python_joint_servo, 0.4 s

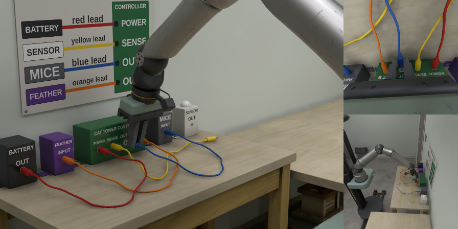R joints -1 47 -5 81 7 36 -7, 716 -19 45, 29 0 -96, 0 100 0, 12. Torso joints 468. Base. Camera -251 847 419, 68 -70 -23, -72 -70 0
arm.servo_j([-0.020, 0.824, -0.081, 1.408, 0.118, 0.622, -0.115])
arm.gripper.move(0.012)
torso.move(0.468)
base.move(0.000, 0.000, 0.000)

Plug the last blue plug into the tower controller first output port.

arm.servo_j([-0.019, 0.851, -0.082, 1.357, 0.117, 0.646, -0.113])
arm.gripper.move(0.000)
